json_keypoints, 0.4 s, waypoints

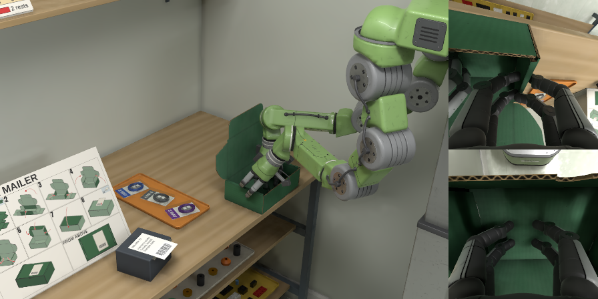R 516 -52 18, 1 1 -100, -4 100 1, 30, tips 18 -23 147, 18 23 147, -18 22 146, -18 -23 147. L 503 95 69, 51 20 -83, -21 97 11, 3, tips 17 8 145, 18 -11 143, -18 -15 147, -18 -8 135. Base. Camera -438 1439 1091, 54 -70 -47, -78 -62 3
{"right": {"points": [514.7, -53.2, 137.9, 517.0, -77.3, 17.8, 514.9, -27.6, 18.1], "thumb": [18.2, -22.7, 146.8], "index": [18.4, 23.0, 146.8], "middle": [-18.4, 22.1, 146.1], "ring": [-18.4, -23.3, 146.9]}, "left": {"points": [441.0, 71.1, 169.5, 500.4, 106.0, 70.6, 505.1, 84.1, 68.2], "thumb": [17.2, 8.0, 145.5], "index": [18.4, -10.5, 142.8], "middle": [-18.4, -14.5, 147.2], "ring": [-18.4, -7.9, 135.2]}, "base": [0.0, 0.0, 0.000]}

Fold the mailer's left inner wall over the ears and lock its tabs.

{"right": {"points": [512.7, -55.2, 127.6, 513.7, -80.5, 7.5, 511.6, -29.1, 7.7], "thumb": [18.4, -23.1, 147.4], "index": [18.4, 23.2, 147.6], "middle": [-18.4, 22.3, 146.1], "ring": [-18.4, -28.9, 148.5]}, "left": {"points": [453.3, 73.6, 157.4, 501.7, 108.5, 52.7, 505.9, 89.1, 50.1], "thumb": [18.9, -22.6, 124.4], "index": [18.4, 21.9, 120.3], "middle": [-18.4, 36.5, 110.1], "ring": [-18.4, -31.0, 120.4]}}
